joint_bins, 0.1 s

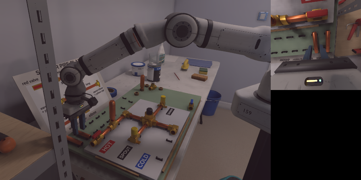R joints 31 75 45 0 60 -151, 692 -376 71, 0 0 -100, 86 50 0, 26. Torso joints 548. Base. Camera 832 246 509, -49 -77 -40, -85 52 3

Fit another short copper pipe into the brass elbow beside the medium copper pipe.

128 129 128 128 127 128 61 128 128 128 128
